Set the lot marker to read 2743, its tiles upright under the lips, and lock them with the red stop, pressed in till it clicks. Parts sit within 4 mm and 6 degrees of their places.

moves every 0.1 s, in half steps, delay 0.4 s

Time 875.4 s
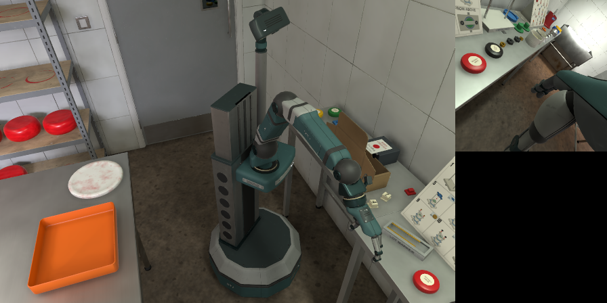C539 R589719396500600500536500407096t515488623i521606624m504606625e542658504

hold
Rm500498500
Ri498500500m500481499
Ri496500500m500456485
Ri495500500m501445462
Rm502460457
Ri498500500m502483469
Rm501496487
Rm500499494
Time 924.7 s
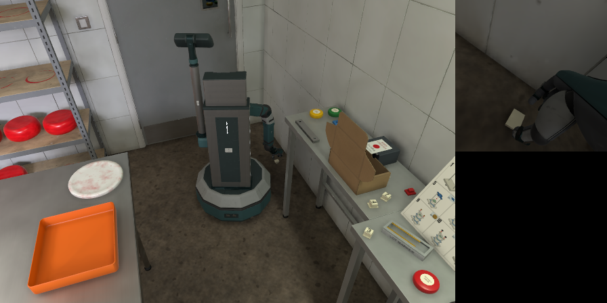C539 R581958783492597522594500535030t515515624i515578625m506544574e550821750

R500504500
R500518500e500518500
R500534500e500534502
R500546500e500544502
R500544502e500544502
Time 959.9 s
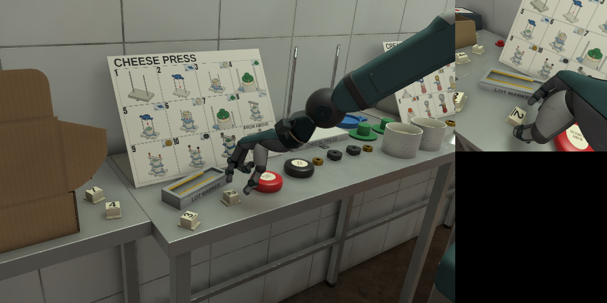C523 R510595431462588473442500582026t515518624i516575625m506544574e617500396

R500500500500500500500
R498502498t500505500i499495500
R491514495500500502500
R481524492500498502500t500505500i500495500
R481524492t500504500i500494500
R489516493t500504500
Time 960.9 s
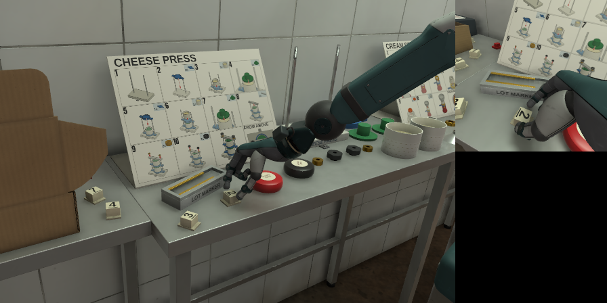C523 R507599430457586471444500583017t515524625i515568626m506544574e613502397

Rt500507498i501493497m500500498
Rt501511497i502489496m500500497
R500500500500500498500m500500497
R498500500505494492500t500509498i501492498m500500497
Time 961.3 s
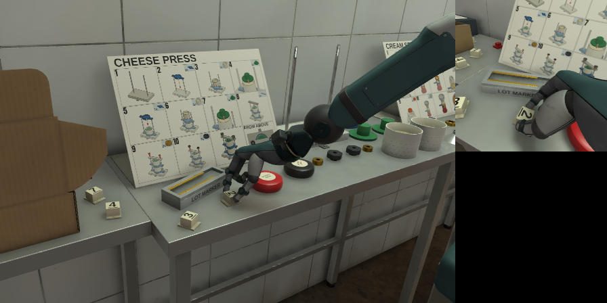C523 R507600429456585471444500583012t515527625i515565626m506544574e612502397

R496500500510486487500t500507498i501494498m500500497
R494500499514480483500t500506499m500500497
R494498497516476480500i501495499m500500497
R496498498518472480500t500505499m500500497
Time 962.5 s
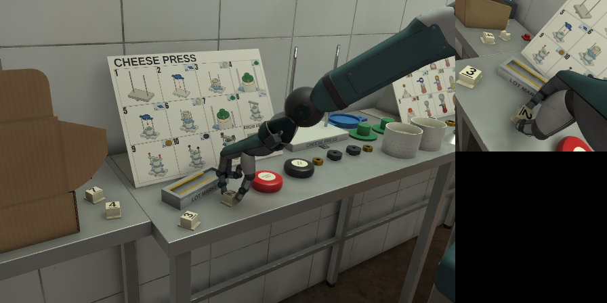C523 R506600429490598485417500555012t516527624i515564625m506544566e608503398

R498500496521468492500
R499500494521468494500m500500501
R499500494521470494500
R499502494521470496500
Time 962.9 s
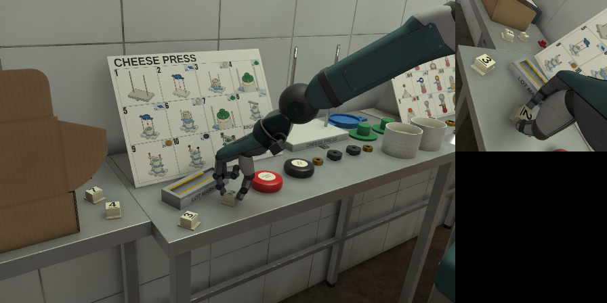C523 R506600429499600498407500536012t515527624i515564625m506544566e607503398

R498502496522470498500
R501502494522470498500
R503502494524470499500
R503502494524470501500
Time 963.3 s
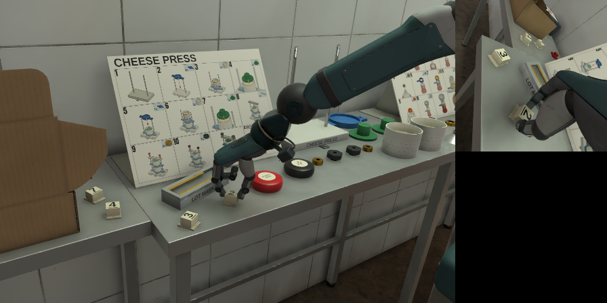C523 R506600429502599513401500514012t515527624i516564625m506544567e607503397

R503502494524470503500
R501502494526472503500
R502502496526472505500
R504502496525474507500
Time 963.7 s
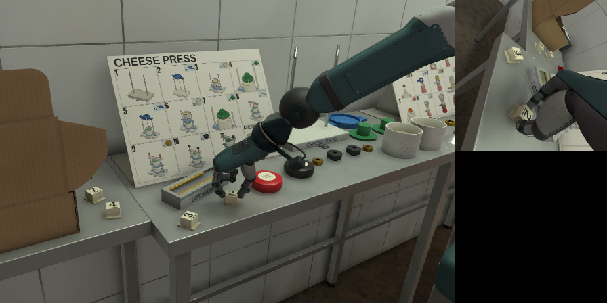C523 R506600428497595530400500492012t515527624i516564625m506544567e608503397

R504504496527474507500
R504504496527476509500
R502504496527478511500
R504504496525480511500
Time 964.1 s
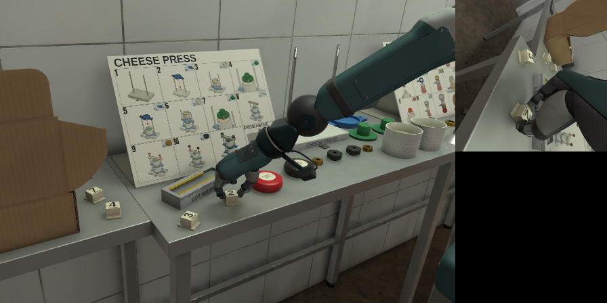C523 R506600428487588545404500473012t515527624i516564625m506544567e610502395

R502504496521484510500
R502502498513492508500
hold
hold
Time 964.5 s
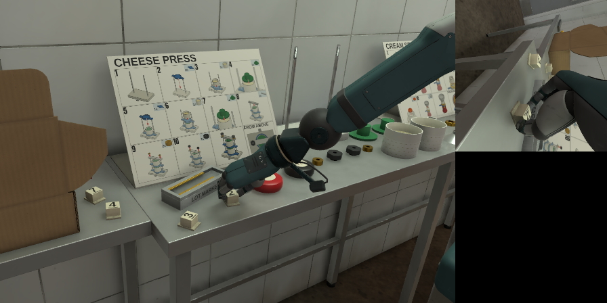C523 R506600428473577558409500457012t515527624i516564625m506544567e611502395

R500500500500500498500t501503499i500497499
Rt500501500i500499500
R500500500500500500500t500499500i500501500
Rt500497500i500503500
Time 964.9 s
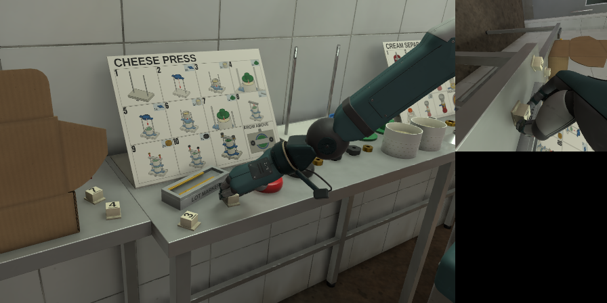C523 R507600428468572561411499454012t515527624i516564625m506544567e612502394

Rt500495500i500505500
Rt500493500i500508500m500500502
Rt500495500m500500505
Rm500500505
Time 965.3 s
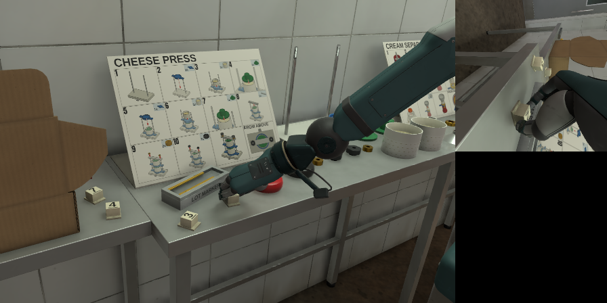C523 R507601428468573561411500454014t515525624i516566625m506544567e612502394

Rm500500504
hold
R500498500m500500502
R498490500494504497500
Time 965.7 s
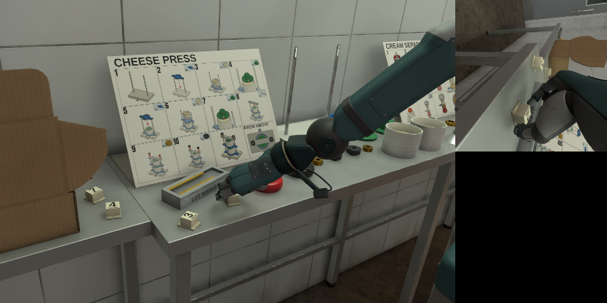C523 R507601428468573561411500454024t515519624i515574625m506544572e612502395

R498482502489508495500
R500480504481514490500
R500484504475520489500
R498488504471524489500
R497492506473524491500
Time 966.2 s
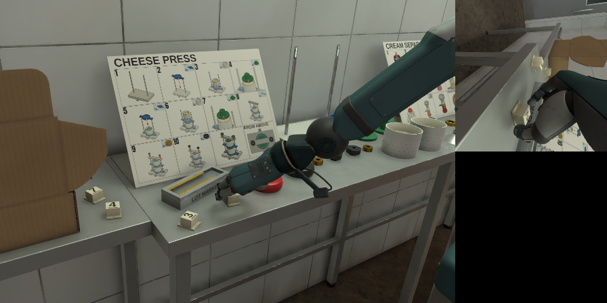C523 R506599428470574560411500455025t515519624i516574625m506544574e613501394

R499492506473526491500
R499494506475526493500
R499494506474528495500
R501496506474528497500
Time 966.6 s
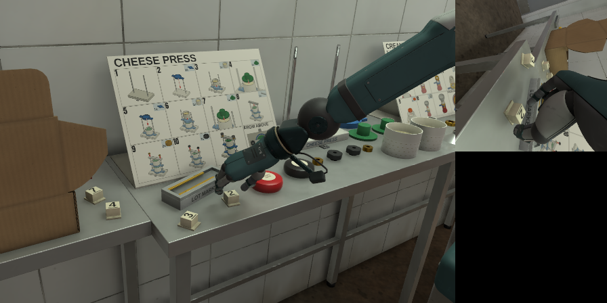C523 R507597428484586549405500469025t515519624i516574625m506544574e612501395

R501496508476530497500
R501498508476530499500
R501498506478530502500
R503498506478530502500
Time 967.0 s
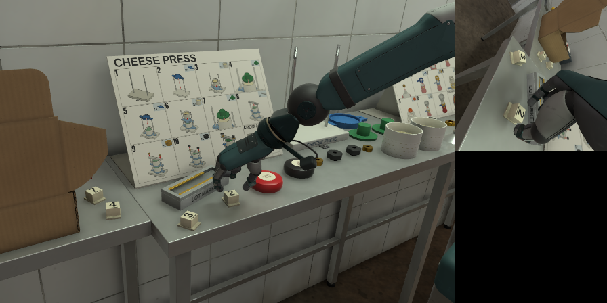C523 R507596429495594534401500487025t515519624i516574625m506544574e611502396

R503498508480530502500
R503498508479530504500
R503498506479532506500
R505498507479532506500
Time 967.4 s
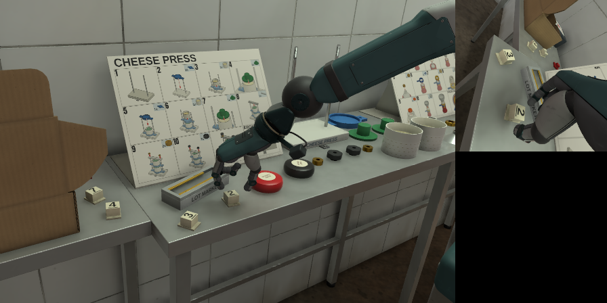C523 R508596429501598518400499509025t515519624i516574625m506544574e610502397

R505500507479532506500
R505500507481530508500
R505500507481530510500
R507500507481530512500
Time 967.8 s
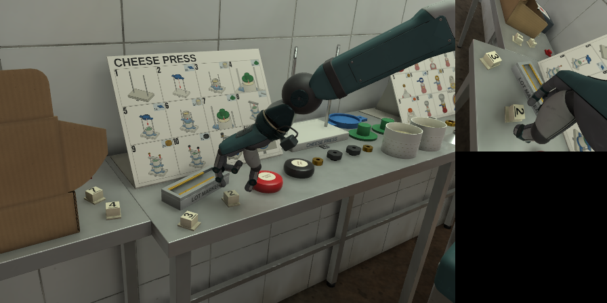C523 R508595430500600502405500531025t515519624i516574625m506544574e611502397

R508500505481530512500
R508500505482530514500
R508500505482530514500
R508500505482530516500
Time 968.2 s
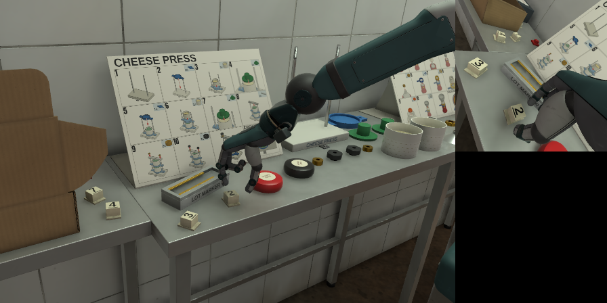C523 R509595431493599489414500551025t515519624i516574625m506544574e612502397

R508500505482528518500
R508502505484526518500
R508502505486522515500
R506502503491516511500
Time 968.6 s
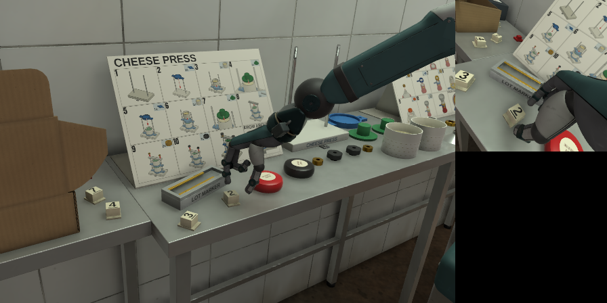C523 R510595431480596479427500568025t515519624i516574625m506544574e615501397

R504500500495508508500
hold
hold
hold
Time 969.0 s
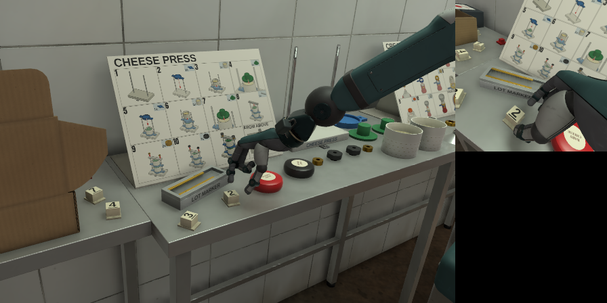C523 R511595432465590473440500580025t515519624i516574625m506544574e617500396

R491512495500498500500t500505500i499495500
R485524492500496500500
R485524492i500495500
R491516495t500504500i500495500
Ri500495500
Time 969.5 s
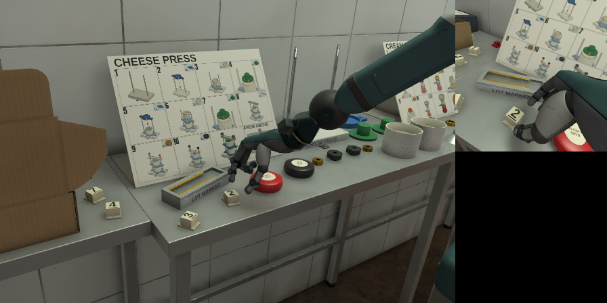C523 R511595432462589473442500581024t515519624i515574625m506544574e616501396

R498502498t500503500i500495500
Rt500504500i501494500
Rt500504500i501494500
Rt500501500i500497499
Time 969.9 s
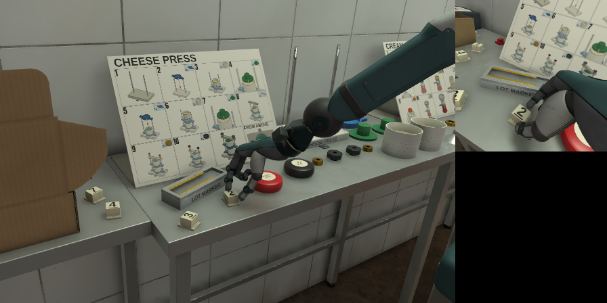C523 R508599430463589472440500580015t515525624i515567625m507544574e613502397

Rt501506499i501494498m500500498
Rt501510497i501490496m500500497
R500502500505494494500t501509498i501492498m500500497
R498502500507488489500m500500497
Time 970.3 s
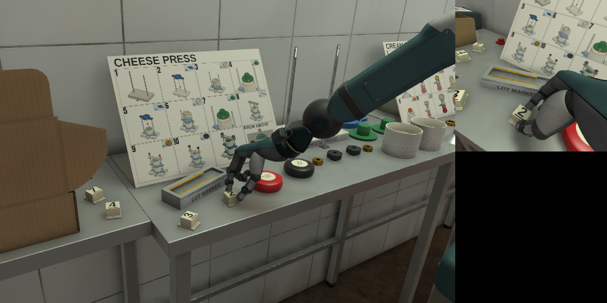C523 R508599430463589472440500580012t515527625i516563626m507544574e613502397

R496500500512482485500t500507499i501493499m500500497
R494500497516476484500t500506499i501494499m500500497
R494500497518472482500m500500497
R494500497518472482500m500500497
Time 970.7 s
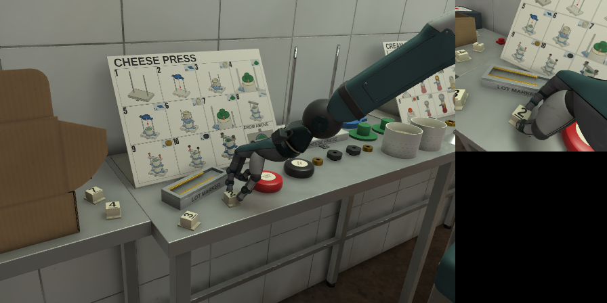C523 R508600430466590473438500579011t516527624i515562625m507544572e612502397

R496500496518472484500t500506499i501495499
R496500496518470486500t500505499
R496500496519470488500
R496502496517472490500i500495498
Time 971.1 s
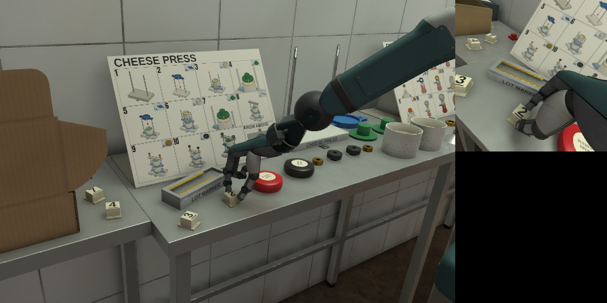C523 R508600430481596479426500567011t516527625i515562626m507544568e610502398

R496502496515476492500
R498498498511482493500m500500501
R498478500506490497500
R495456506
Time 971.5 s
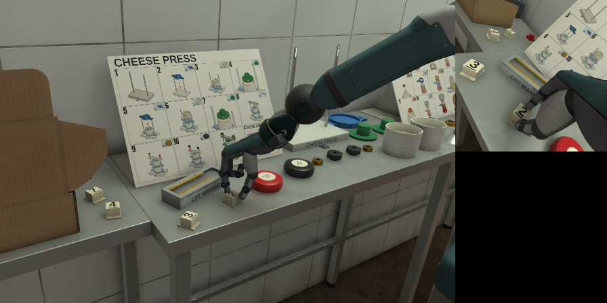C523 R508600430494599489413500550011t516527625i516563626m507544566e609503398

R483444526500502496500
R468448553497506490500
R453468577496508485500
R450488583496508485500
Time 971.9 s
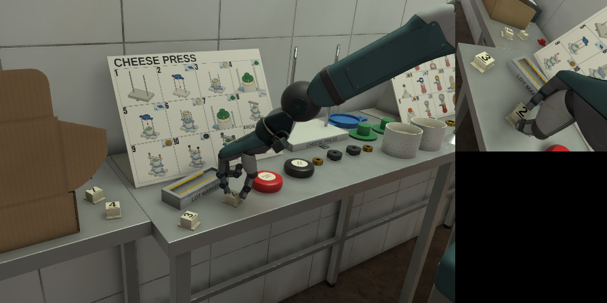C523 R507597430498600495408501540011t516527625i515563625m507544567e610502397

R460504572497506490500
R472508551499504494500
R487506527
R497502512500500498500
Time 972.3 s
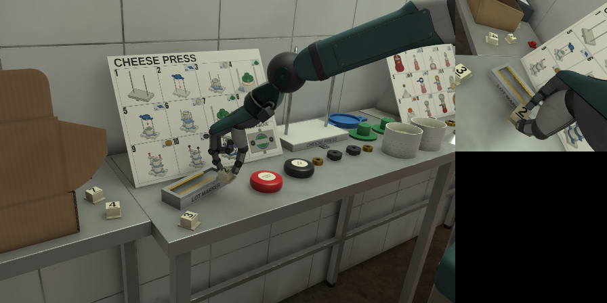C523 R501588441506600493411508544011t515527625i515563625m507544567e600507403

R502500504500500500500
hold
hold
R500506500
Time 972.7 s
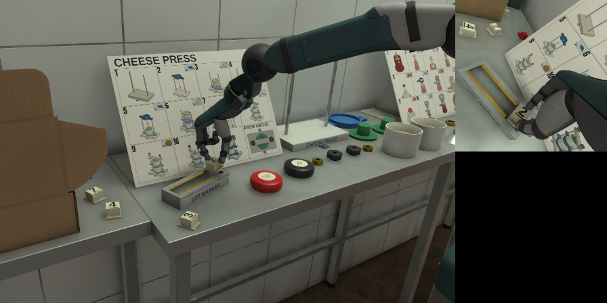C523 R496590450510599492412513546011t515527625i515563625m507544567e595511408

R498512502500502500500
R496512504
R496506504500502502500
R498506500503502508500
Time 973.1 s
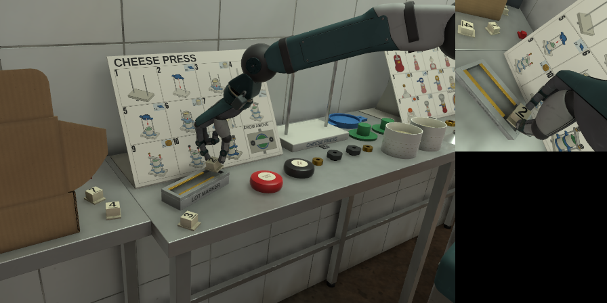C523 R496590450510599492412513546011t515527625i515563625m507544567e595511408

R504510498507500513500
R506510499506500515500
R506510501507502513500
R508510501506502515500t499505499i500497500
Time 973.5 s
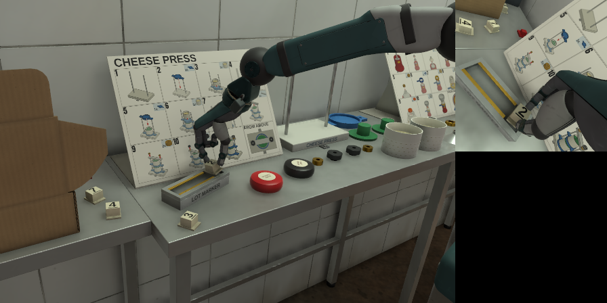C523 R495591451509599492413512547011t515527625i515562625m507544567e594511408

R508510499508500517500
R506508499
R502504498502500504500
Ri501495498
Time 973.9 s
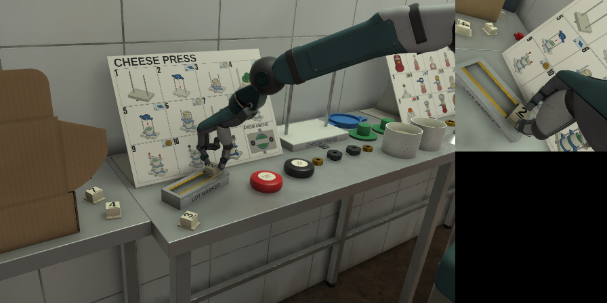C523 R496594451499600496412501548011t516526625i515562625m507544567e598508406

hold
Rt500506499i501493498
Rt501510497i502490497m500500499
R496504498498502502500t501512497i502488497m500500498
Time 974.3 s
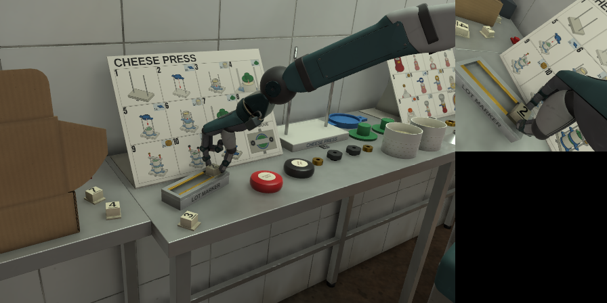C523 R497594451492600499413494548011t515527624i515563626m507544567e600507405

R493504491m500500497
R486502482496502502500
R472502465494502503500m500501498
R457502449491500505500
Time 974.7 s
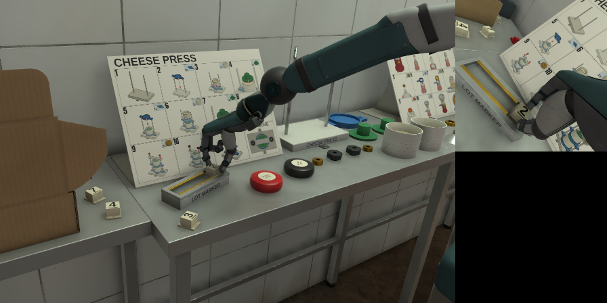C523 R497595451492600499413494549010t515528624i516562625m507544566e600507405

R451500438489500505500
R449500436489500505500
R449500436491500507500
R453500438491500507500
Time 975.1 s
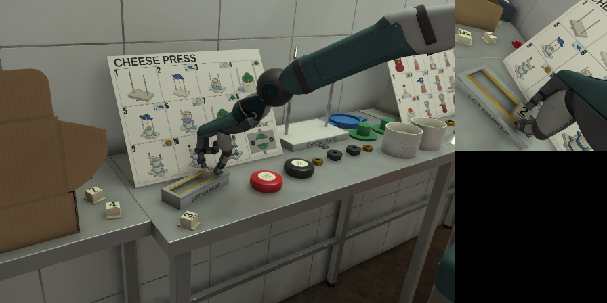C523 R492595444490599495414494550010t515528624i516562626m507545564e598508404

R465500456
R481500476496500502500
R491500489
R497500494
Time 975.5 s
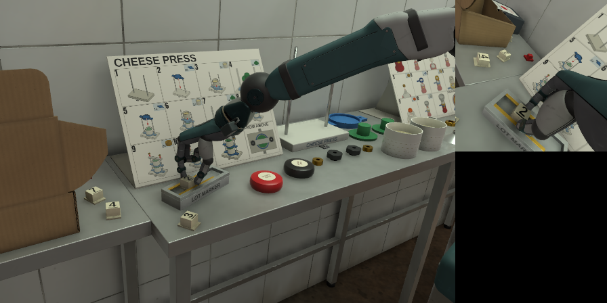C523 R482594432486598488414494550010t515528624i516562626m507545563e593510402

hold
hold
R498498498t502509498i501492498m500500499
R498496498t500503499i500497499m500500499
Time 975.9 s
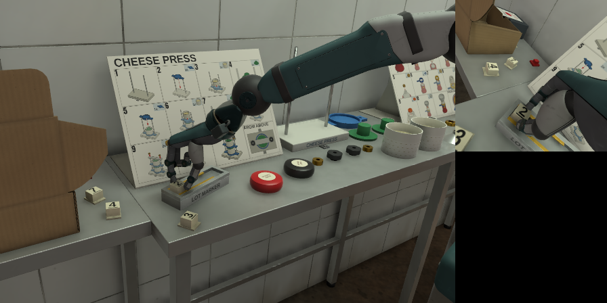C523 R479594429485598486414494550011t515528624i516562626m507545563e592511401

R500492498t500499500i500501500m500500501
R500486498t500497500i500503500m500500501
R496470500t500495500i500505500
R488460501498502502500t500490500i500512500m500499505
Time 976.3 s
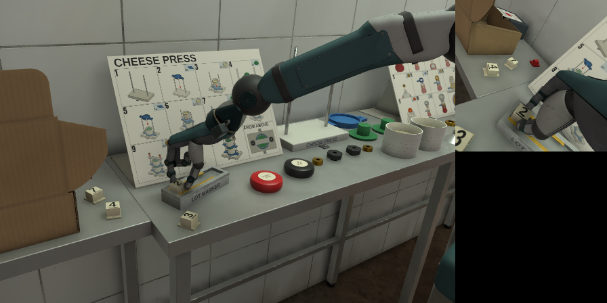C523 R479594429485598486414494550011t515527624i515562626m507545563e592511401

R456468501492508503500t501494500i500509500m500500504
R423484504485516506500t501497500m499499507
R401498503481520508500m499500506
R399500503479522512500t500501500m500499505
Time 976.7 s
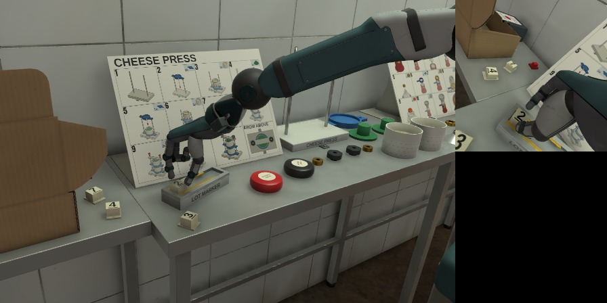C523 R478589428485598486414494551020t514522624i515569626m507545565e593510401

R399502503478522514500m500500502
R399506503478522516500m500500501
R407516504480522516500m500500501
R423528504482518514500
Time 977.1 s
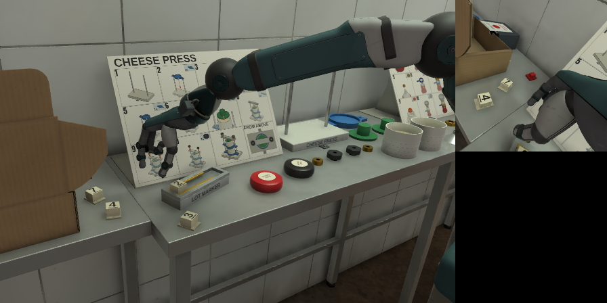C523 R460587429478594476421497562025t515519624i515575626m506544573e580520403

R453540503489512511500
R480544500
R498528500
hold
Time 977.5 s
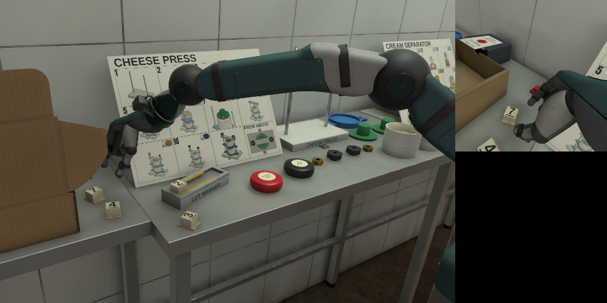C523 R441589429465588467431500573024t515519624i515575626m506543574e567535406

hold
hold
hold
R494512497t500505500i500494500
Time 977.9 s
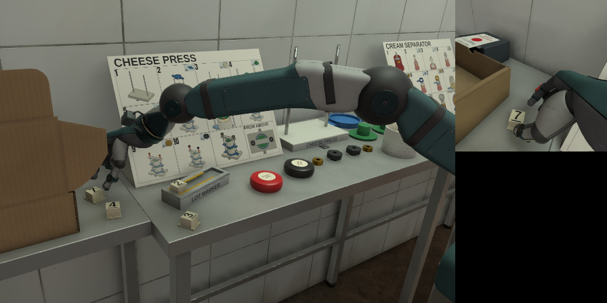C523 R438595429462586466433500574024t515519624i515575626m506543574e565538406

R489522493
R489524493498500500500i500494500
R493514493t500504500i500494499
Ri500494500
Rt500504500i500494500
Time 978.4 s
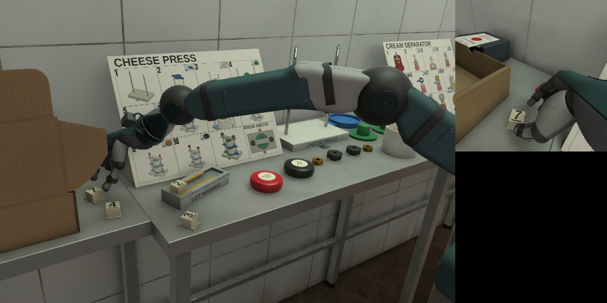C523 R437598428463586466433500574019t515523624i515570626m506543574e564540406

R500500500t500504500i500495500
Rt499500500i500498500
Rt500504499i501494498m500500499
Rt500509498i501490497m500500497
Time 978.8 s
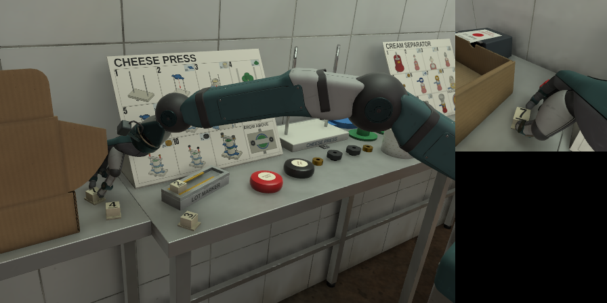C523 R436599428462586466433500574012t516526624i515564626m506543574e563541406

R502500500t501511497i502489496
R508500501504494496500t500509498i501492498m500500497
R514500502511488491500t500507498i501494498m500500497
R518500500516482486500t500506499i500495499m500500497
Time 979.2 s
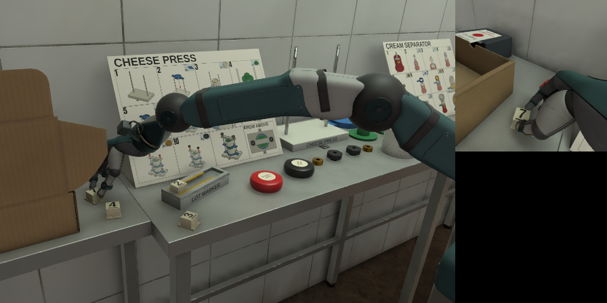C523 R436599428462586466433500574011t515527624i515562625m506544573e563541406

R520500498518476482500t500505499m500500497
R520500498520474482500i501495499m500500497
R520500498520472482500t500504499m500500497
R516500498518476486500i501495499
